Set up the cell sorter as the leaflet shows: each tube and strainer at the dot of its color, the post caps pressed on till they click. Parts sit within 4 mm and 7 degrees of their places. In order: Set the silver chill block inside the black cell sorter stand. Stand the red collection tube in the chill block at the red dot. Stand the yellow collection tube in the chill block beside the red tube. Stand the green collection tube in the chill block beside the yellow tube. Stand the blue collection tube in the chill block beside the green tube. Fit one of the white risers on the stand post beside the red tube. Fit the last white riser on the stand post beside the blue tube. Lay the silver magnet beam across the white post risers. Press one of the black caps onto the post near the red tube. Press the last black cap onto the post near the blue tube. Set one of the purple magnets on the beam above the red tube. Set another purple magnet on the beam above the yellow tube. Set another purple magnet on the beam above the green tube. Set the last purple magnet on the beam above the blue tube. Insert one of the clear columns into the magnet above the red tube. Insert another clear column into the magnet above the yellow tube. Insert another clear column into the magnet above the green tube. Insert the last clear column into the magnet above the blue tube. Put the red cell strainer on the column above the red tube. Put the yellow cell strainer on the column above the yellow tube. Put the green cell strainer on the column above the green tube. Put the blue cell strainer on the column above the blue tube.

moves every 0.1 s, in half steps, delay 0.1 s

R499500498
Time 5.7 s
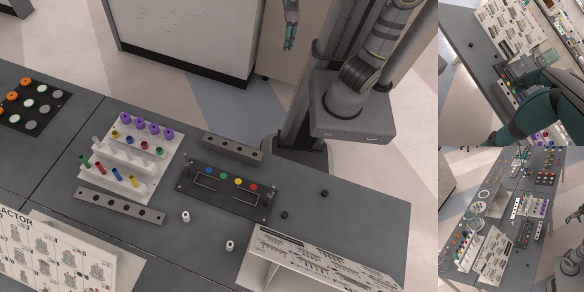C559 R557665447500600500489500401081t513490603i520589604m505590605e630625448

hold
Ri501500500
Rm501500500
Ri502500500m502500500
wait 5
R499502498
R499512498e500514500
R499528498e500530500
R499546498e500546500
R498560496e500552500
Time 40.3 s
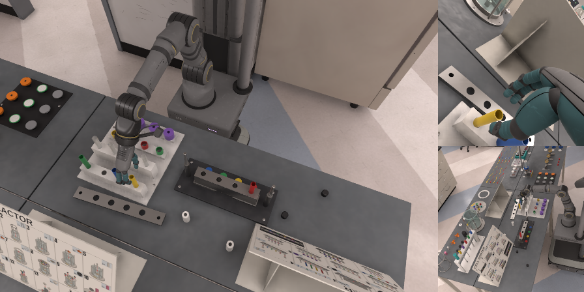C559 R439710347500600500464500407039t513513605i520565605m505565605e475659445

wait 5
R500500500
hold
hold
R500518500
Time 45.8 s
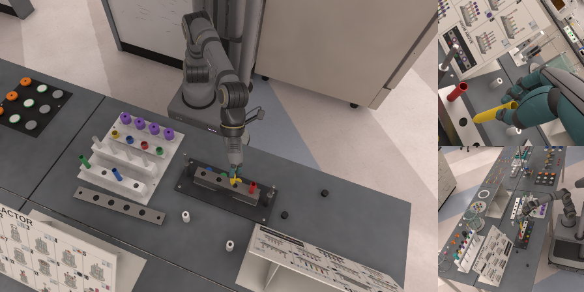C559 R517697347500600500501500400008t514531605i519551604m502553603e486659446

hold
R498500501499500498500
hold
hold
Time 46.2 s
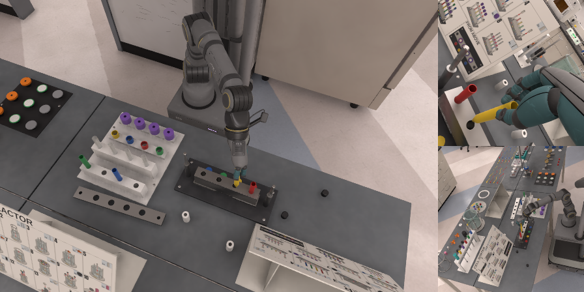C559 R519699346500600500502500400008t514531605i519551604m502553603e487659446

R498502501505500502500
R499506503509500505500
R499514503509500505500
R498520501
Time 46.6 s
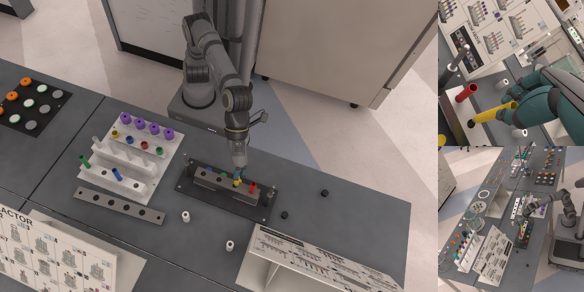C559 R518700347499600502502502400008t514531605i519551604m502553603e487659445

R498532501
R498540501
R498548501
R497550499
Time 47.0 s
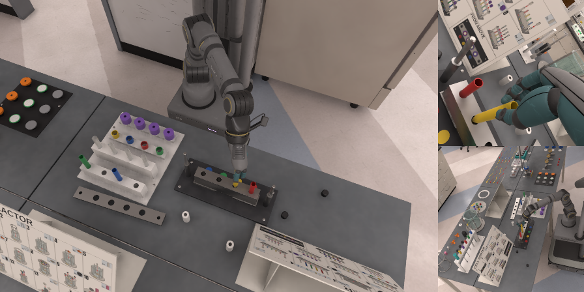C559 R518705347498600504502504400008t514531605i519551604m502553603e487659444

R497548499
R497544499
R498534501
R498526501
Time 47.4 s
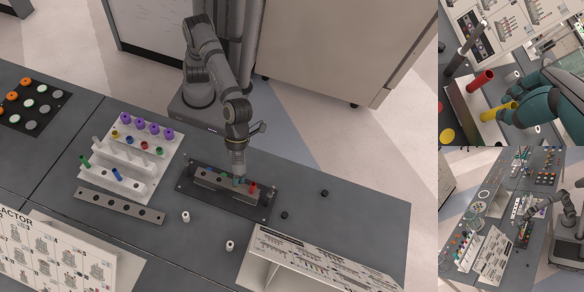C559 R518713347498600504502504400008t514531605i519551604m502553603e487659444

hold
hold
hold
Rt500505498i500498499m500498499
R497500499t500502500i500499500m500499500
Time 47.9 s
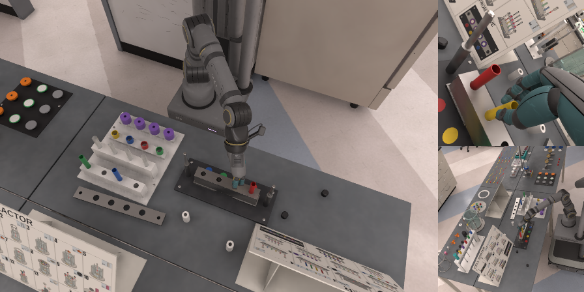C559 R518716347498600504502504400008t514531605i519551604m502553603e487659444

R497498499t500499500i500501500m500501500
R497494499t500499500
R500484500t500498500i500502500m500502500
R497468499t500498500i500503500m500503500
R488446498500502500500t500493500i500507501m500507501
R471430497500504500500t499485499i500513501m501513501
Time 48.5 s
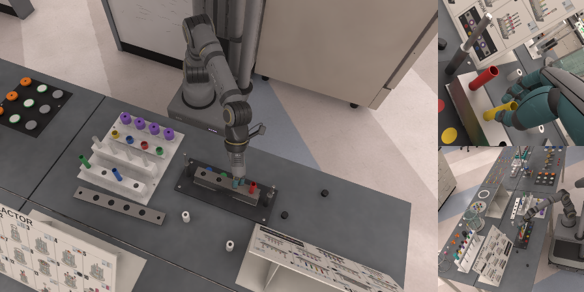C559 R518714347498600504502504400013t514529605i519553604m502555603e487659444

R435430499500508500500i501511501m502511501
R398440499500514500500t499490500i501506501m502506501
R368458500498518501500i501501500m502500500
R356472503497520499500m501498500
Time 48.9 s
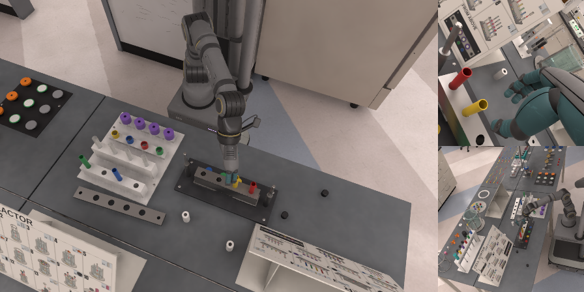C559 R510703347498600504498504400038t513515604i520565605m504567605e486659446

R353482504497520499500m501498500
R351486507499520498500
R350492509500520500500
R351496511500522500500
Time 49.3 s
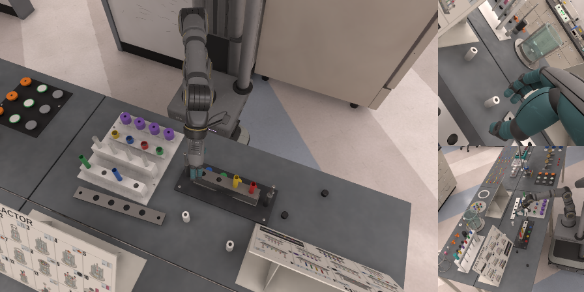C559 R486699347499600503487503401039t513513605i520565605m505565605e483657450

R352500513498522501500
R353502515498522501500
R352504518498520501500
R353506521498520501500
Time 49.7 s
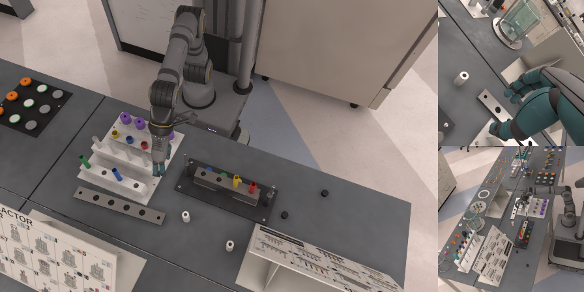C559 R462699349499600502475502403039t513513605i520565605m505565605e480657451

R354510523498520501500
R355512525498520501500
R354516528500520500500
R354518529499522498500
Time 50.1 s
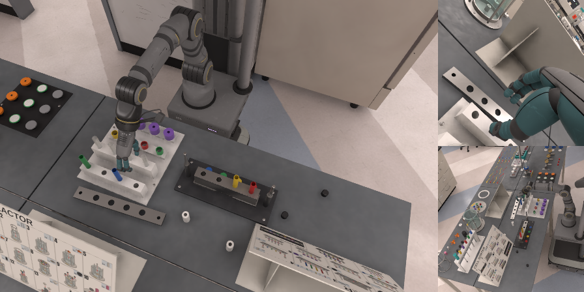C559 R435701354500600501463501407039t513513605i520565605m505565605e475658448

R358522532497522499500
R360524534498520501500
R369530534498518501500
R381536531498516501500
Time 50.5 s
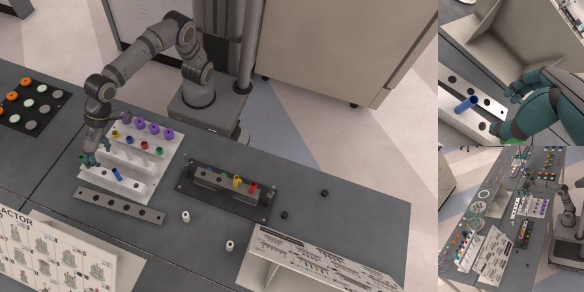C559 R414704358501600501453501412039t513513605i520565605m505565605e470660445

R410540524498514501500
R440536516
R471526508
R489512505500502500500
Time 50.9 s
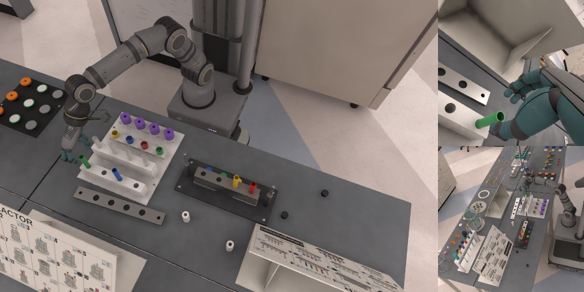C559 R398710363501600500446500416039t513513605i520565605m505565605e464663442

hold
R500500500
hold
hold
R499516498
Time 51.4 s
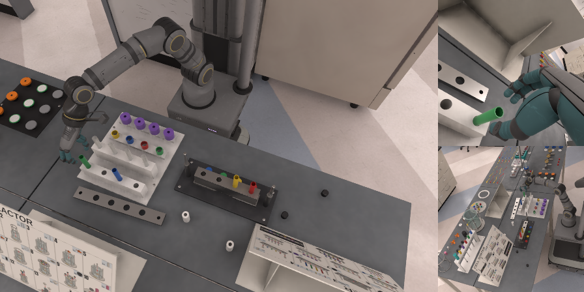C559 R396711363501600500445500416039t513513605i520565605m505565605e464663442

R500532500
R500542500
R500540500
R500526500
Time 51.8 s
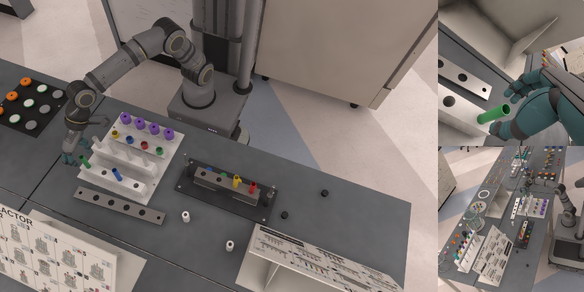C559 R396716363500600500446500416039t513513605i520565605m505565605e464663442

hold
hold
hold
Rt501508500i498497501m498496501
Rt500507501i499497501m498497501
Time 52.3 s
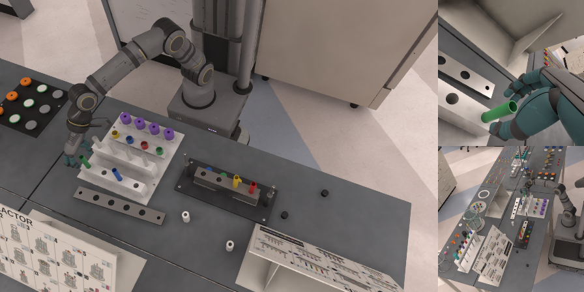C559 R396719363501600500446500416039t513513605i520565605m505565605e463663441

Rt500509499i500494499m498494498
Rt500510499i500493499m499493498
Rt501510499i500493499m500494498
Rt501508499i499495499m500495499
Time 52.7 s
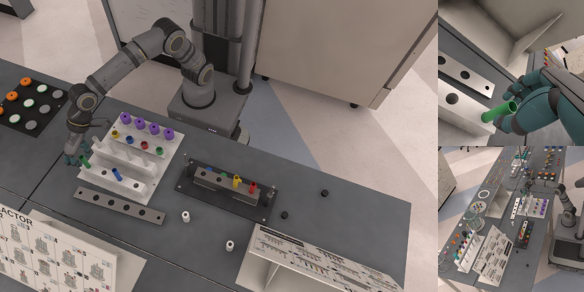C559 R396719363500600500446500416021t513524604i519558605m503558604e463663441

Rt501508499i499494499m500495499
Rt501508499i499495499m500495499
Rt501508499i500495499m500495499
Rt501510497i500495498m501495498
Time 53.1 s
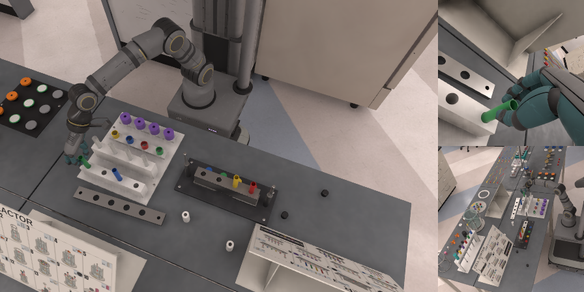C559 R396719363500600500446500416010t514531604i518553604m503553603e463663441

Rt500510497
Rt499511497
hold
hold
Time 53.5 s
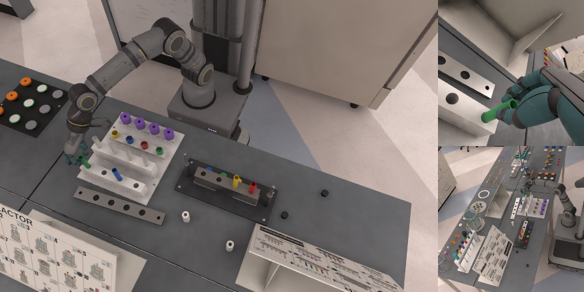C559 R396719363500600500446500416008t515532605i519553604m504553603e463663441

R499478498t499506498i500497500m500497499
R499456498
R499432498
R500422500t500507498i499497499
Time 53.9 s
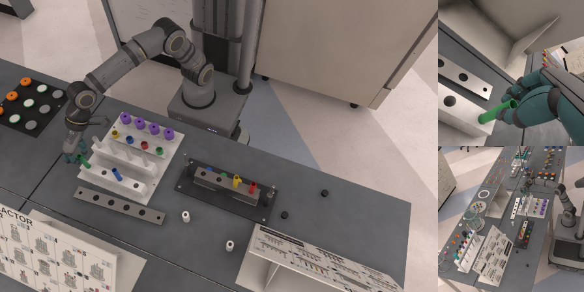C559 R396715363500600500446500416009t514532605i519553604m503553603e464663442

R504412498
R512406497501498502500m500497499
R535400490501494502500
R562402483500490500500
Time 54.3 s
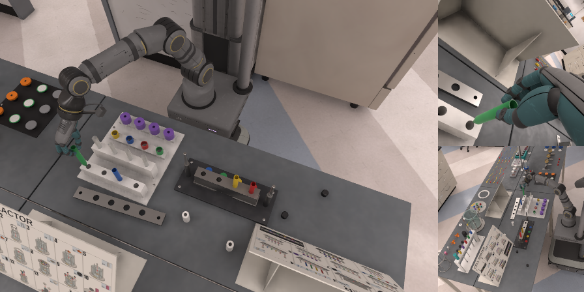C559 R397700363500600500446500416009t514532605i519553604m503553603e464663442

R592414475500486500500
R612432472500484500500
R624450471500482500500
R631466472500482500500
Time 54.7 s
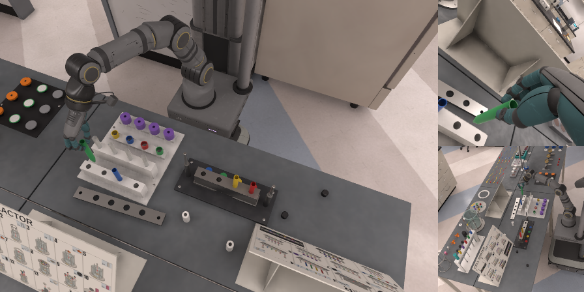C559 R412686359499600500453500412009t514532605i519553604m503553603e467661443

R635478475501480497500
R637486476501480497500
R636494479501480497500
R637500481500480500500
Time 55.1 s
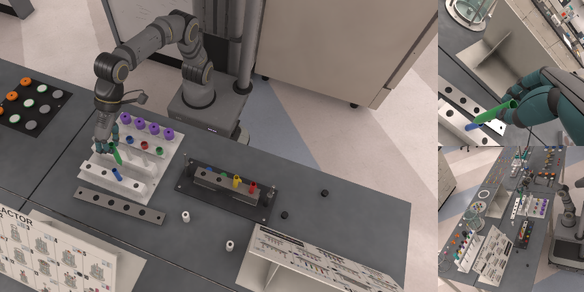C559 R435683355500600500462500407009t514532605i519553604m503553603e474659447

R638506484500480500500
R637510487500480500500
R636516490500480500500
R637520491500480500500
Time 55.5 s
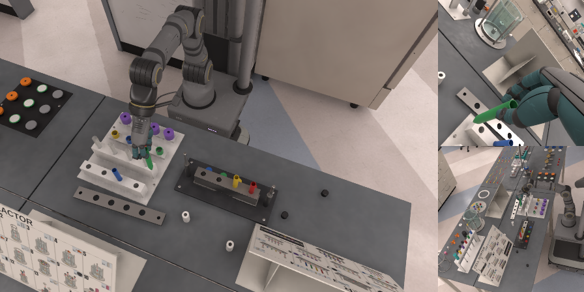C559 R458684352499600500473500404009t514532605i519553604m503553603e479657451

R636524494499480498500
R635528497501480497500
R634532499501480497500
R631536503500480500500
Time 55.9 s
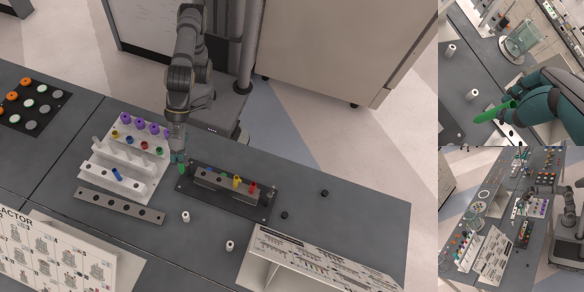C559 R480688351500600500484500401009t514532605i519553604m503553603e482657454

R621542505500482500500
R606546504500484500500
R577546503
R549540504499494498500
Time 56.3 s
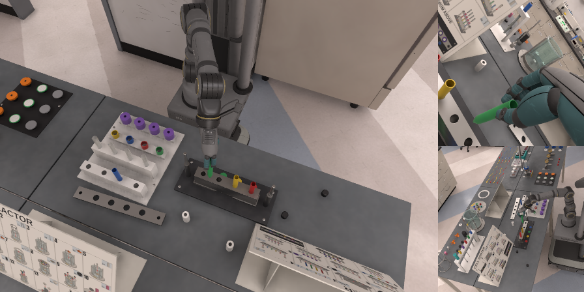C559 R500695351499600500495500400009t514532605i519553604m503553603e484657454

R522526502499496498500
R507512501
hold
hold
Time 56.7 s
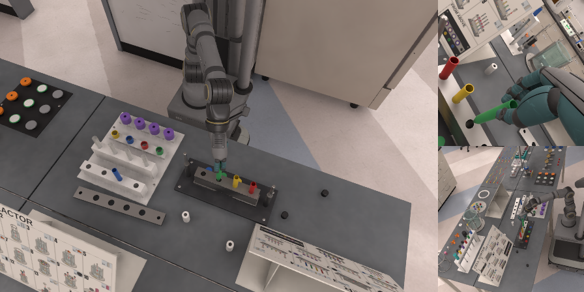C559 R505699352500600500497500400009t514532605i519553604m503553603e485657454

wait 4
R496500500
hold
hold
hold
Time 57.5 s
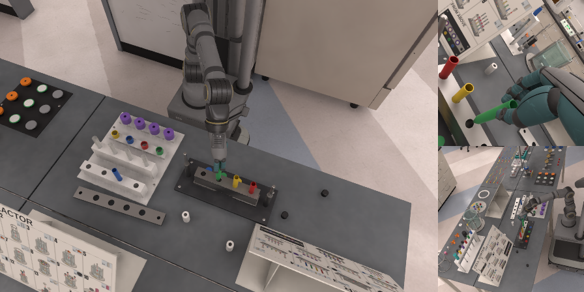C559 R505699352500600500497500400009t514532605i519553604m503553603e485657454

hold
R501500502504500498500
R502504504507500497500
R501512502
R498522501
R498532501
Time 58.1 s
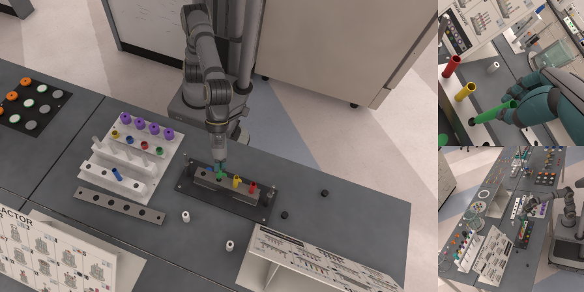C559 R505700352501600503497503400009t514532605i519553604m503553603e485657453

R498542501
R498548501
R498552501
R497548499
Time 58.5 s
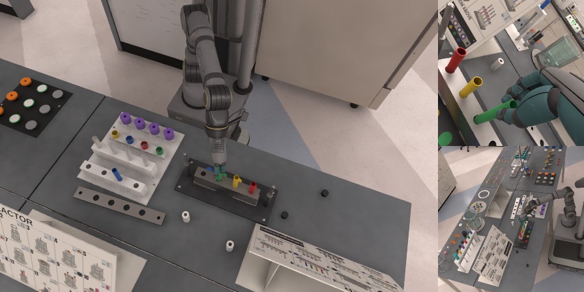C559 R505706352501600503497503400009t514532605i519553604m503553603e485657453

R499544498
R499534498
R498526501
R498514501
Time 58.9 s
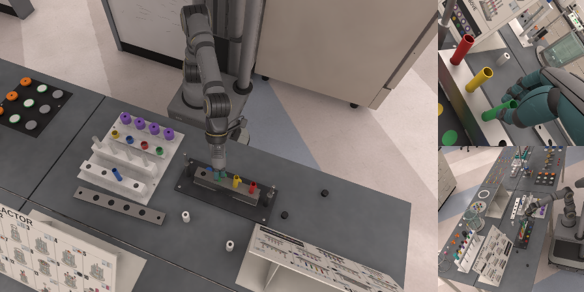C559 R505714352501600503497503400009t514532605i519553604m503553603e484657453

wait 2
Rt500505498i500498499m500498499
R497498499t500502500i500499500m500499500
Rt500499500i500501500m500501500
R497494499t500499500i500501500
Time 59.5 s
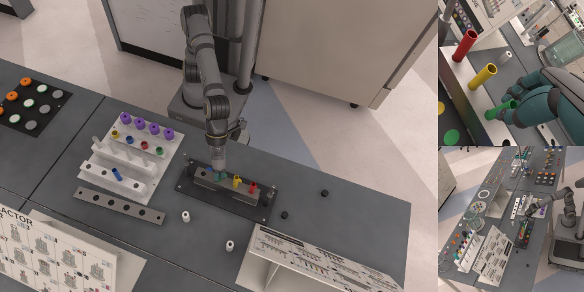C559 R505716352501600503497503400010t514531605i519553604m503553603e484657453

R499484498t500498500i500502500m500502500
R497470499t500498500i500503500m500503500
R490448497500502500500t500493500i500506501m500507501
R478430494500504500500t499485499i500512500m501513501
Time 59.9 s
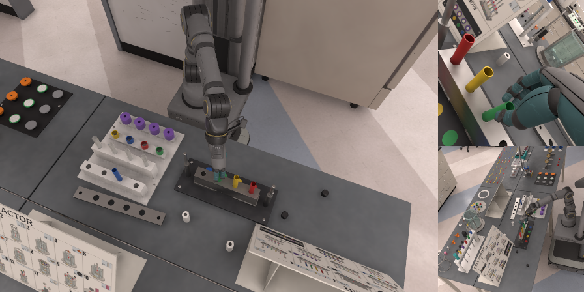C559 R505713352501600503497503400015t514529605i519556604m503556604e484657453

R443428489500508500500t499486499i501511500
R411436483500512500500i501506500m502506501
R379454478498516501500i501501501m502501501
R366468479498520501500i500498500m501498500
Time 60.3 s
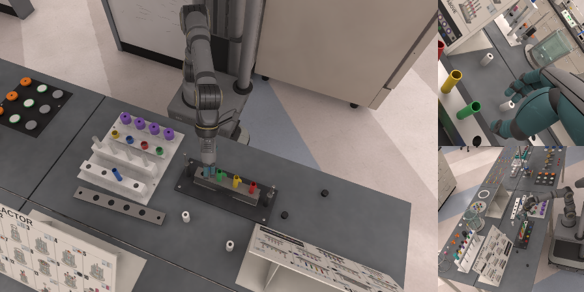C559 R496702350501600503492503400040t513515604i520567605m504567605e484657453

R359484482498520501500i500498500
R357492487498522501500m500498500
R354500493498520501500
R357506498499522503500
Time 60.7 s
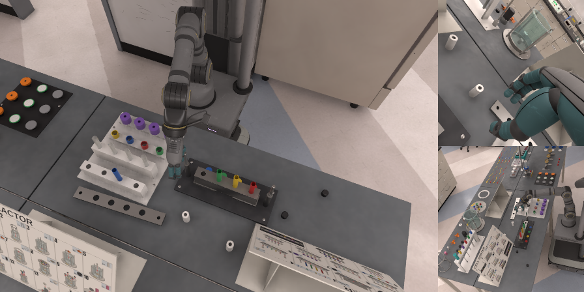C559 R473699347502600502481502402039t513514604i520565605m505565605e481657451

R357512505499520503500
R359516508499522503500
R358522513498520501500
R362530518498520501500
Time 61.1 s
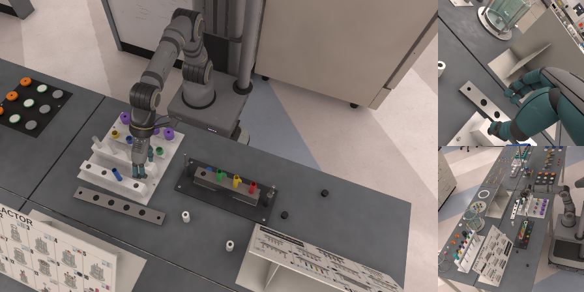C559 R449701348501600501469501405039t513514604i520565605m505565605e478658448

R372538520498518501500
R388544522499516503500
R418544516499512503500
R448540510
